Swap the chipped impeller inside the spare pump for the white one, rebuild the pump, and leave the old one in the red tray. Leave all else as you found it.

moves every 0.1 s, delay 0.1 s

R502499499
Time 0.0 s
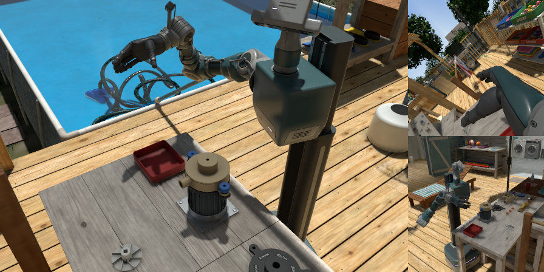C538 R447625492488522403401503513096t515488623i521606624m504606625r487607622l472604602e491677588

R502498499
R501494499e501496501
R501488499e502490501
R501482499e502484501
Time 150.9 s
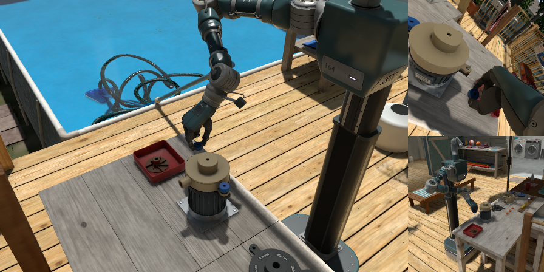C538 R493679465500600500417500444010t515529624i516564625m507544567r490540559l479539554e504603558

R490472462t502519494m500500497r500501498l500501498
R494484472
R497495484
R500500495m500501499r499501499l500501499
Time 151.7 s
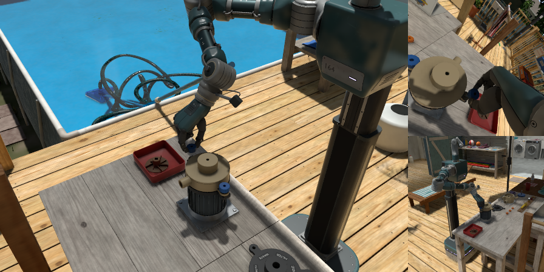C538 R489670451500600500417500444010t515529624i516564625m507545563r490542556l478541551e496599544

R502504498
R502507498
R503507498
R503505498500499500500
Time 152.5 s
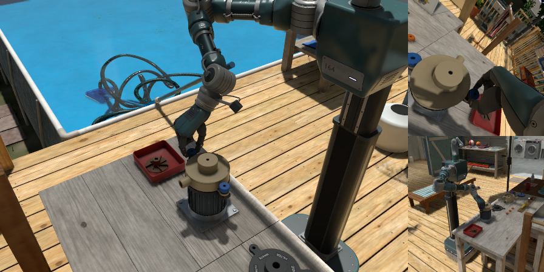C538 R489673450500600500418500443010t515529624i516564625m507545563r490543556l478542551e496601543

R502501502
R503501501
R503501500
R503500498
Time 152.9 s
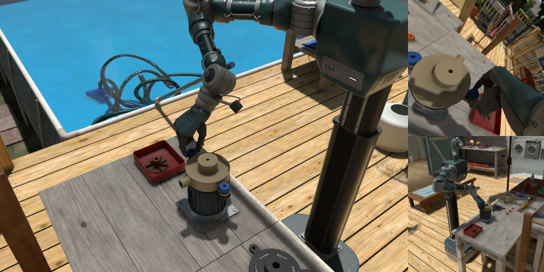C538 R489674450500600500418500443010t516529624i516564625m507545563r490543556l478542551e496601543

R502500497
hold
R501501499
R501501501
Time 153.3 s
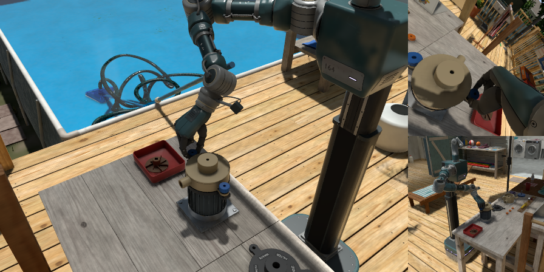C538 R490674450500600500418500443010t515529624i516564625m507545563r490543556l478542551e496602542

R501501501
hold
hold
hold
R501501500t502524491i504477491
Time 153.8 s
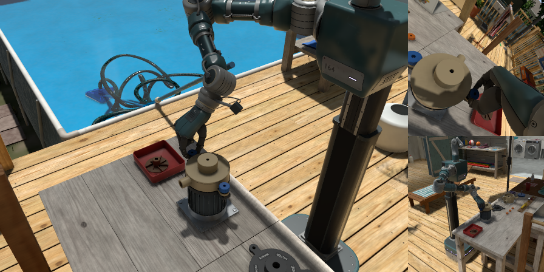C538 R489675450500600500418500443010t516529624i516564625m507545563r490543556l478542551e496602543

R501502500t502519494i503481494
R502502499500500499500t500506498i500494498
R502500499t500499500i499501500
Rt500499500i499501500
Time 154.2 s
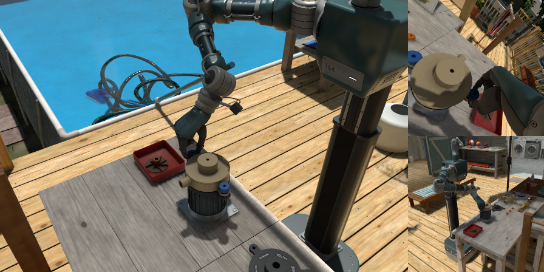C538 R490675450501600500418501443011t515528624i516565625m507545563r490543556l478542551e496602543

R502499499t501498500i500502500
R505500496t501498500i500502500
R509500493t500494500i500506500m500500502r500499501l500499501
R517500498m500499506r500499502l500500503
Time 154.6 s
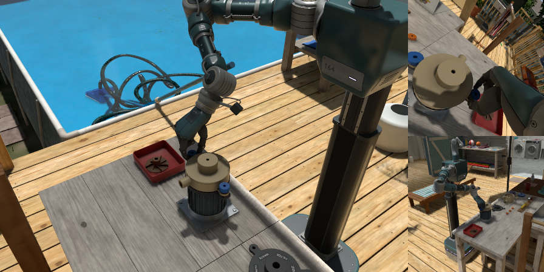C538 R490675449501600500418501443015t516526624i516568625m507545563r490543556l478542551e496602542

R521499505r500498506l500499504e501500503
R513499511i500502500m500500506r500499504l501498506e503496509
R502500512i500498500m500500506r500498506e505497513
R495500515i500493500r500499505l501500502
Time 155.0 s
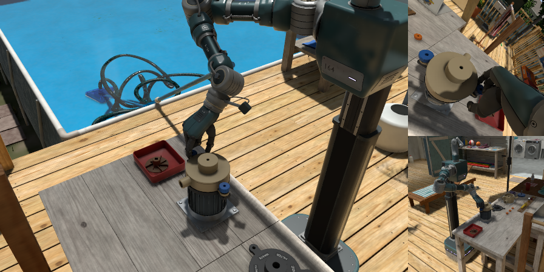C538 R495675451501600500418501443026t515521624i516580626m507544571r490541562l478540557e496602543

R492500519i499490500r500499503l501500502
R491501521i499487499r500500502
R489501516i499483498
R478500497i500486498
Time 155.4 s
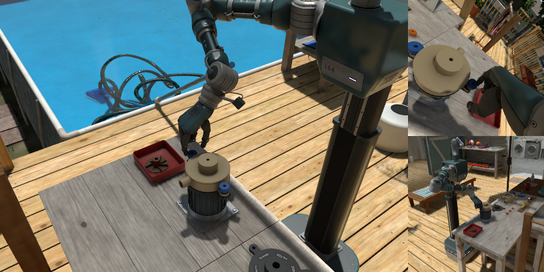C538 R491675458501600500418501443022t515521624i515572625m507544574r490540566l479540559e500601551

R467499478i500498500
R476499473i500504501e489496477
R496499479i500505501
R511499486
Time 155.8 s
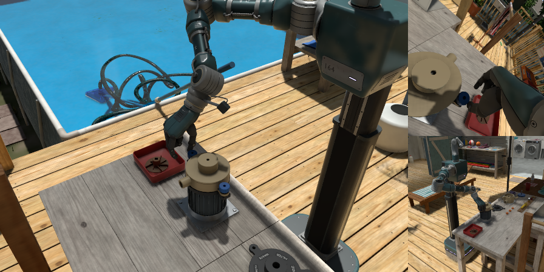C538 R482675450501600501418502443022t514520624i515571625m507544574r490540566l479540559e497601545

R517499487i500502500
R519499484t508501501
R521499484t512502501
R527499498t515507501
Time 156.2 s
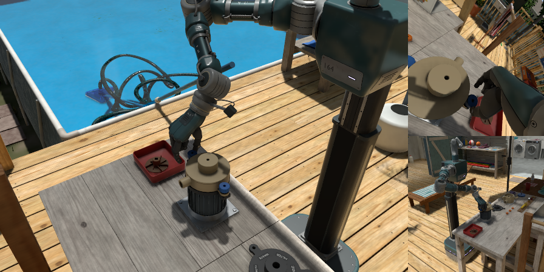C538 R487675446501600501418501443031t507513624i515573625m507544574r490540566l479540559e495601539

R530500517t510509500
R522499523
R508499519t504502500
R497500516t497499500i501494500
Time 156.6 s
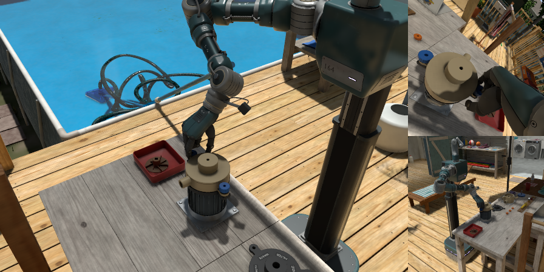C538 R495675450501600500418500443024t520522625i515580626m507544574r490540566l479540559e496603542

R492501519t495498500i500491499e509495522
R490501522i499488499e509493521
R489501518i499484498
R479500498i500486498
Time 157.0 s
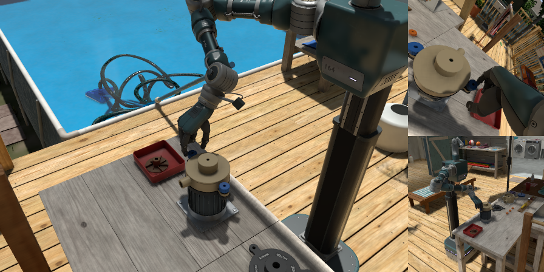C538 R491675457501600500418501443024t516521625i515576626m507544574r490540566l479540559e499601549

R467499479t499500500i500498500
R477500473i500504501
R496500480i500505501
R512499486
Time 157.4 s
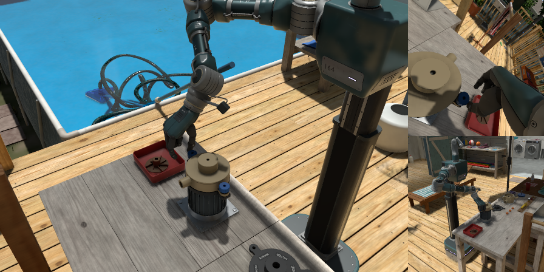C538 R482676450501600501418502443022t514520625i515571625m507544574r490540566l479540559e497601545

R517498487
R520499484t508501500e495502484
R521499484t513502501e495501485
R527499498t515507500
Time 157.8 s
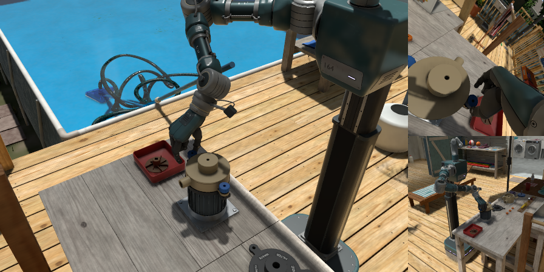C538 R487675446501600500418501443030t507513624i515573625m507544574r490540566l479540559e495602539

R530500518t510509499
R522499524t511505500
R507499519t504502500
R497500516t496499500
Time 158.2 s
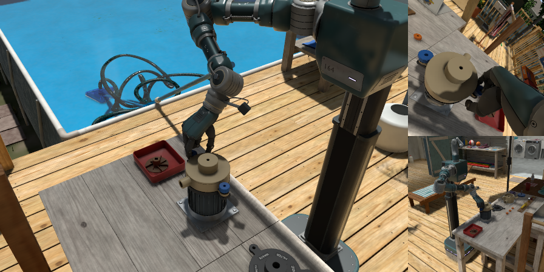C538 R495675450501600500418500443024t521523624i515579626m507544574r490540566l479540559e496603542

R492501519t494497500i499491499
R491501522i498489499e509493521
R489500518i499485498
R479499498i501487498
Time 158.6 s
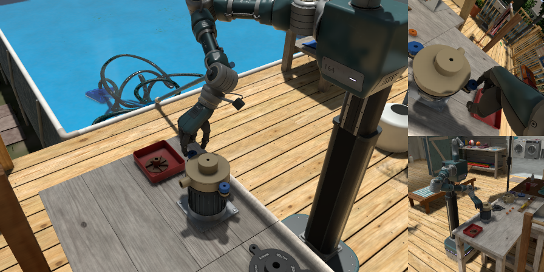C538 R491675457501600500418501443024t516521624i514575626m507544574r490540566l479540559e499601549

R467499479i500498500
R477500473i500503501
R496500480i500504501
R512499486i500503500
